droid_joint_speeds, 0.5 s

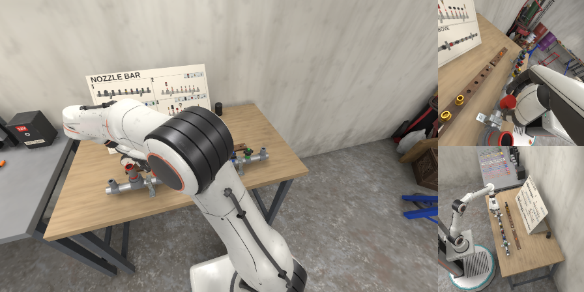R joints -40 26 86 -65 116 97, 526 248 125, 0 0 -100, -1 -100 0, 43, tips 21 34 176, 34 99 178, 9 99 177, -14 58 90, -31 56 81. Torso joints 430. Base. Camera 20 135 680, 69 -20 -70, -28 -96 0

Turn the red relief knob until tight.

[-0.01, -0.67, 0.89, 0.15, -1.60, -0.70, 0.68, 0.000, 0.000, 0.000, 0.000, 0.000, 0.000, 0.000, 0.000, 0.000, 0.000, 0.000, 0.006, 0.000, -0.002, 0.007, 0.000, 0.000, 0.000, 0.000]
